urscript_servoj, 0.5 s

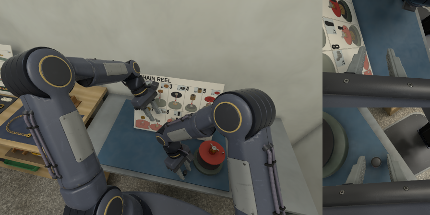R joints -42 61 1 102 -27 65 2, 300 -8 40, -21 -45 -87, -91 42 0, 38. L joints 6 27 1 94 9 67 67, 451 177 192, -13 -49 -86, -96 26 0, 38. Torso joints 517. Base. Camera 48 24 728, 63 19 -75, 29 -96 0
servoj([-0.7269, 1.0588, 0.0235, 1.7779, -0.4645, 1.1271, 0.0369]) # right
rq_move(166) # right
servoj([0.1016, 0.4718, 0.0184, 1.6448, 0.1507, 1.1758, 1.1754]) # left
rq_move(168) # left
set_torso([0.517])
set_base([0.000, 0.000, 0.0000])

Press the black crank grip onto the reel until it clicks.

rq_move(254) # right
set_base([0.000, 0.000, -0.0002])
